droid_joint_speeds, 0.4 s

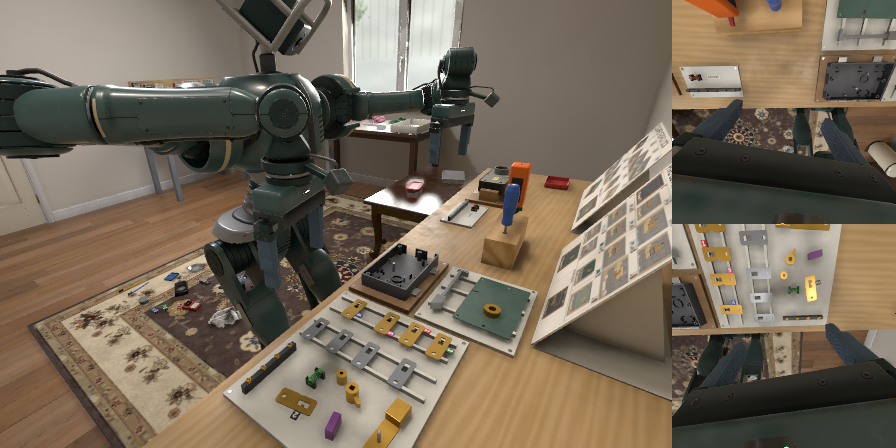R joints 121 66 -114 116 -77 89 -146, 393 -299 199, -1 0 -100, 22 -98 0, 110. L joints 89 55 -68 113 -81 110 -132, 401 237 245, -1 0 -100, -22 -98 0, 110. Torso joints 380. Base. Camera 720 -600 454, -58 70 -42, 78 63 -3

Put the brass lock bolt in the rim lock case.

[0.00, 0.00, 0.00, 0.00, 0.00, 0.00, 0.00, 0.00, 0.00, 0.00, 0.00, 0.00, 0.00, 0.00, 0.00, 0.00, 0.000, 0.018, 0.073, 0.036]
